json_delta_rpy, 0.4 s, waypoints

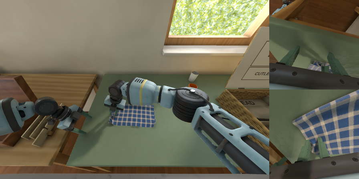R 491 136 20, -10 25 -96, -17 -96 -23, 22. L 409 272 34, 0 -48 -88, 100 1 0, 80. Base. Head 0 45. Camera 189 0 530, 71 0 -70, 0 -100 0

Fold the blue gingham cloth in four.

{"right": {"position": {"x": 2.5, "y": -3.1, "z": 28.2}, "rotation": {"roll": -0.3, "pitch": 0.2, "yaw": -0.8}, "grip": 0.00}, "base": {"forward": -0.1, "left": -0.1, "turn_left": 0.0}, "head": {"pan": 0.2, "tilt": -0.1}}
